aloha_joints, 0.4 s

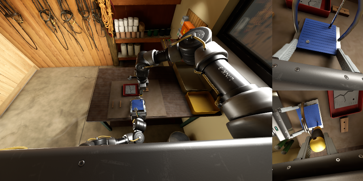R joints 92 1 -125 79 -56 8 -100, 541 -60 207, 0 0 -100, 100 2 0, 32. L joints 12 -6 -79 63 61 -39 -152, 458 -33 33, 82 0 -57, 0 -100 1, 101. Torso joints 934. Base. Head -2 55. Camera 121 -3 819, 57 -2 -82, -4 -100 0
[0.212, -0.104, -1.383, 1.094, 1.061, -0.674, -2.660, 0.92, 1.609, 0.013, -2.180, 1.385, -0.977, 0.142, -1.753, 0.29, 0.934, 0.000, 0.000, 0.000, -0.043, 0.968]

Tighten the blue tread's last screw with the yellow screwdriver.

[0.212, -0.105, -1.384, 1.095, 1.066, -0.674, -2.665, 0.83, 1.511, 0.067, -1.985, 1.347, -1.147, 0.030, -0.911, 0.00, 0.934, 0.000, 0.000, 0.000, -0.044, 0.967]
